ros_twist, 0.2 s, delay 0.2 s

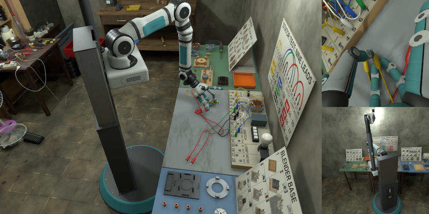R 563 -54 24, 51 -59 -62, -41 47 -78, 18, tips 0 -18 146, 108 -35 134, 11 12 146, -11 13 146, -113 -36 129. Base. Camera -13 -1097 1017, 17 74 -66, 96 -28 -7

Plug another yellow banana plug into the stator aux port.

twist: {linear: {x: 0.000, y: 0.000, z: 0.000}, angular: {x: 0.00, y: 0.00, z: 0.00}}
gripper: {position: 0.000}
thumb: {thumb_x: 0.000, thumb_y: 0.069, thumb_z: -0.045}
index: {index_x: -0.032, index_y: 0.009, index_z: 0.023}
middle: {middle_x: -0.038, middle_y: -0.053, middle_z: -0.042}
ring: {ring_x: 0.040, ring_y: -0.053, ring_z: -0.042}
little: {little_x: 0.020, little_y: 0.005, little_z: 0.015}
cmd_vel: {linear: {x: 0.000, y: 0.000}, angular: {z: 0.00}}
